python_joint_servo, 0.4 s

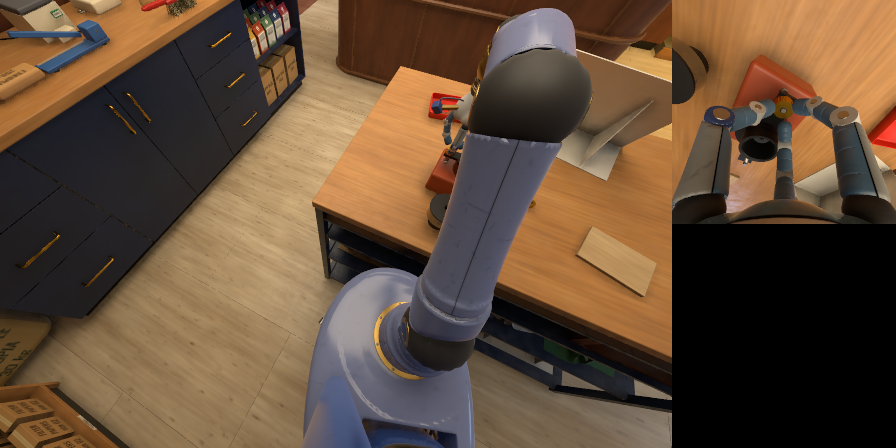R joints -7 27 -24 85 12 70 3, 546 -89 140, 0 0 -100, 93 -37 0, 23, tips 0 -20 145, 17 9 146, -16 10 146. Torso joints 462. Base. Head 8 62. Camera 4 160 628, 47 6 -88, 14 -99 0
arm.servo_j([-0.115, 0.476, -0.421, 1.480, 0.203, 1.230, 0.051])
arm.gripper.move(0.023)
arm.move_thumb(0.000, -0.020, 0.145)
arm.move_index(0.017, 0.009, 0.146)
arm.move_middle(-0.016, 0.010, 0.146)
torso.move(0.462)
base.move(0.000, 0.000, 0.000)
head.move(0.138, 1.081)

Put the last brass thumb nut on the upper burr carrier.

arm.servo_j([-0.060, 0.447, -0.433, 1.358, 0.189, 1.380, 0.012])
arm.gripper.move(0.039)
arm.move_thumb(0.000, -0.027, 0.146)
arm.move_index(0.024, 0.014, 0.147)
arm.move_middle(-0.024, 0.014, 0.147)
head.move(0.135, 1.080)
